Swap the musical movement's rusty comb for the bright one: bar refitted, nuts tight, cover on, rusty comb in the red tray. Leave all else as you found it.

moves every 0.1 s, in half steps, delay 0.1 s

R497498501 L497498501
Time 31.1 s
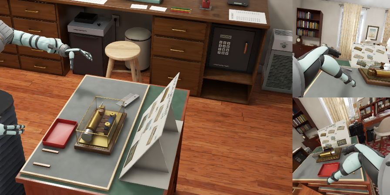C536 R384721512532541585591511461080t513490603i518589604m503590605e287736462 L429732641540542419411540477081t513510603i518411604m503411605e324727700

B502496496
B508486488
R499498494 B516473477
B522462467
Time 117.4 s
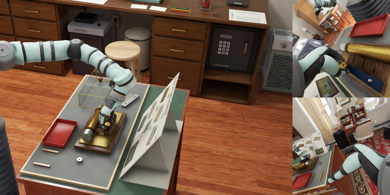C536 R368720457550541576581511442080t513490603i518589604m503590605e259737430 L469749548500600500565500576024t513479605i518442605m503442605e428694606

Lt500495500i500505500m500505500
Lt500498500i500505500m500505500
Lt500501500i501500500m500506500
Lt500496499i500502499m500501499
Lt501489497i500506498m500502498
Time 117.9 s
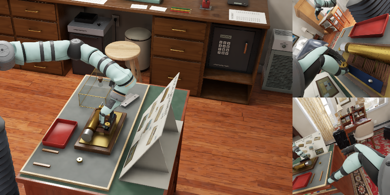C536 R368720457550541576581511442080t513490603i518589604m503590605e259737430 L469749548500600500565500576019t513478605i518446605m503448606e428694606

Lt501484496i499508498m501502498
Lt501486496m501503499e500522500
Li499508498e498542499
Lm500504498e497552498
Lt501486496i500509497m500505498e494556494
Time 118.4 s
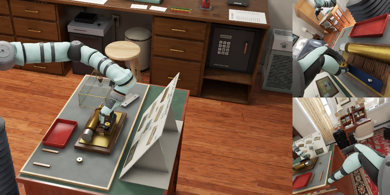C536 R368720457550541576581511442080t513490603i518589604m503590605e259737430 L469749548500600500565500576016t513475605i518446605m504447605e428697606

L495500497t501485495i500510497e495558489
Lt501483494i499511496m500505498e493556486
Le493554481
Le491552477
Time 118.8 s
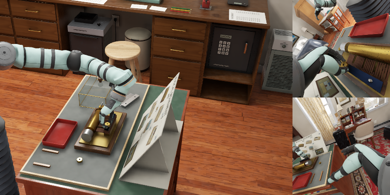C536 R368720457550541576581511442080t513490603i518589604m503590605e259737430 L469749548500600500565500576016t513475605i518447605m503447605e426709604

Le492550473
Le492544468
Le492540466
L495500497502494501500e490534472
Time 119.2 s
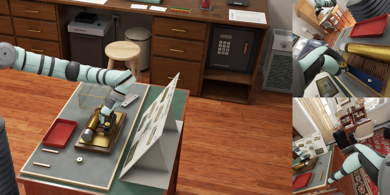C536 R368720457550541576581511442080t513490603i518589604m503590605e259737430 L469749548500600500564500576015t513475604i517447605m503448605e425720598

L495500497502480501500e489528491
L495500497502468501500
L495498497501462498500
L495500497501458498500
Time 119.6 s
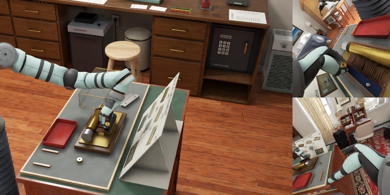C536 R368720457550541576581511442080t513490603i518589604m503590605e259737430 L469749548499600500553500585015t512475604i517447605m503448605e422727596

L495500497500454500500e477530516
L495500497500448500500
L495500497500436500500
L497500498500424500500e464542522
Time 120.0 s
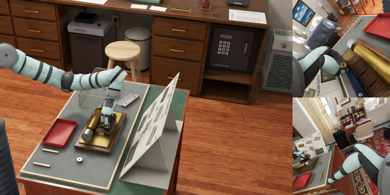C536 R368720457550541576581511442080t513490603i518589604m503590605e259737430 L468749548499600501520500598015t512475604i517447605m503448605e417733599

L497500498501414498500
L497500498501406498500e462538518
L498500496500404500500
L497500498500404500500e474526502
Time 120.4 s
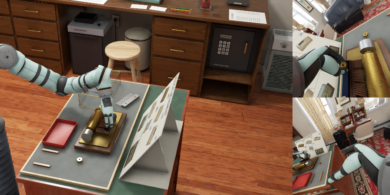C536 R368720457550541576581511442080t513490603i518589604m503590605e259737430 L468749548500600501456499590015t511475604i517447605m503447605e409742603

L497500498501404498500
L498500496501404498500e490520476
L497500498500404500500
L497500498500404500500e492522432
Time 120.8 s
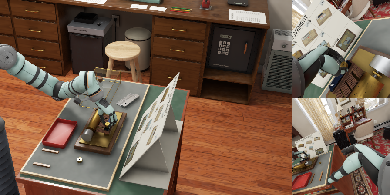C536 R368720457550541576581511442080t513490603i518589604m503590605e259737430 L469749548500600500407500537015t512475604i517447605m503447605e406746599

L498500496503404499500
L497500498503404499500
L498500499500404500500e478502379
L498500499502402501500e478484375
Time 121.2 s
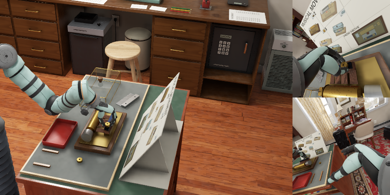C536 R368720457550541576581511442080t513490603i518589604m503590605e259737430 L469749548500600500406500465015t512475604i517447605m503447605e403751575

L496500499504402501500e486466385
L496500499503404499500
L496500499503404499500e506432408
L494500498503428499500
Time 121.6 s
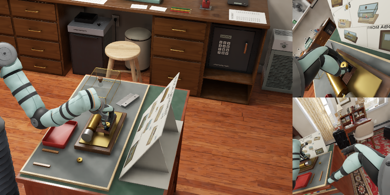C536 R368720456550541576581511442080t513490603i518589604m503590605e259737430 L469749548500600499455499410015t512476604i517447605m503448605e398744546

L495500497503468499500
hold
hold
hold
